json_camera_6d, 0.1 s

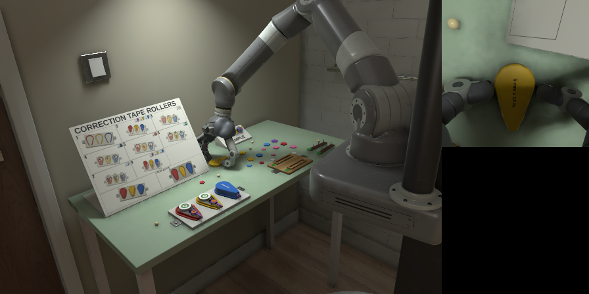R -16 55 1295, -13 95 29, -77 -28 57, 50, tips 0 -37 159, 30 124 157, 0 35 161, -30 122 159. Base. Camera 569, -7 -92 -39
{"arm": {"position": [-0.016, 0.055, 1.295], "rotation": [-0.627, 0.150, -0.764, -0.768, -0.283, 0.575], "gripper": 0.050, "thumb": [0.000, -0.037, 0.159], "index": [0.030, 0.124, 0.157], "middle": [0.000, 0.035, 0.161], "ring": [-0.030, 0.122, 0.159]}, "base": [0.000, 0.000, 0.000]}

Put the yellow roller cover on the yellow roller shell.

{"arm": {"position": [-0.016, 0.055, 1.296], "rotation": [-0.628, 0.151, -0.764, -0.768, -0.283, 0.575], "gripper": 0.048, "thumb": [0.000, -0.035, 0.158], "index": [0.030, 0.124, 0.157], "middle": [0.000, 0.033, 0.161], "ring": [-0.030, 0.125, 0.156]}, "base": [0.000, 0.000, 0.000]}
